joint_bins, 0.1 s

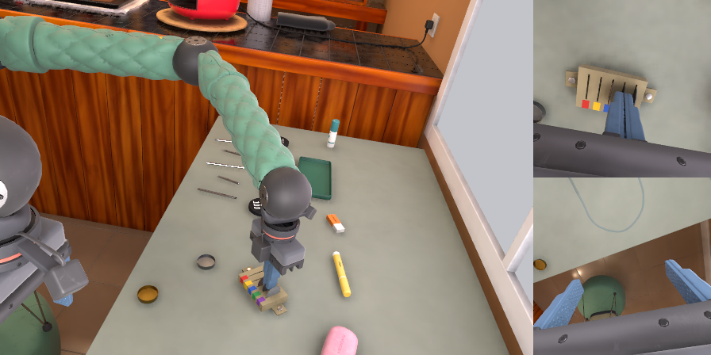R joints 110 63 -96 105 -79 98 -137, 732 -404 1024, 0 0 -100, 0 -100 0, 110. L joints 94 15 -100 70 96 -82 102, 932 -31 822, 0 0 -100, 74 -68 0, 0. Torso joints 520. Camera 1005 -634 1431, -15 84 -53, 96 25 12

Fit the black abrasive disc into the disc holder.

128 128 128 128 128 128 128 255 128 128 128 128 128 128 128 1 128
